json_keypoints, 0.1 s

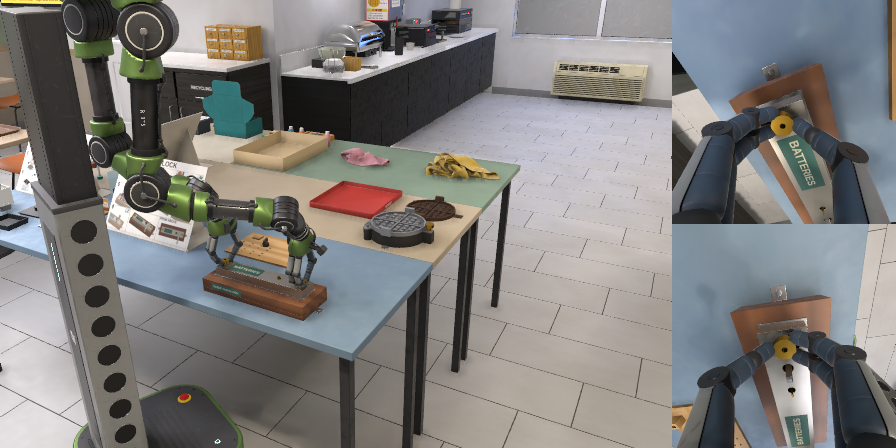R 383 -334 89, -2 0 -100, -94 -35 2, 16, tips 0 -18 144, 12 15 145, -12 15 145. L 271 -78 88, -1 1 -100, 100 -5 -1, 15, tips 0 17 145, 12 -15 146, -12 -15 146. Base. Camera -407 -1579 902, 54 74 -40, 80 -60 -2
{"right": {"points": [385.0, -334.6, 208.8, 399.6, -328.0, 88.6, 366.2, -340.7, 89.1], "thumb": [0.0, -18.0, 144.3], "index": [11.5, 14.6, 145.4], "middle": [-11.5, 14.9, 145.3]}, "left": {"points": [272.2, -79.1, 207.9, 288.5, -78.6, 87.7, 253.8, -76.8, 88.0], "thumb": [0.0, 16.8, 144.6], "index": [11.5, -15.0, 145.7], "middle": [-11.5, -15.2, 145.6]}, "base": [0.0, 0.0, 0.000]}

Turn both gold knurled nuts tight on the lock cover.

{"right": {"points": [383.2, -334.8, 210.3, 392.9, -336.3, 90.2, 372.6, -334.3, 90.3], "thumb": [0.0, -9.0, 141.3], "index": [11.5, 7.8, 143.4], "middle": [-11.5, 9.9, 143.3]}, "left": {"points": [271.0, -78.4, 208.4, 280.1, -83.1, 88.4, 262.3, -72.8, 88.4], "thumb": [0.0, 7.8, 141.6], "index": [11.5, -9.1, 143.8], "middle": [-11.5, -9.2, 143.6]}, "base": [0.0, -0.2, 0.000]}
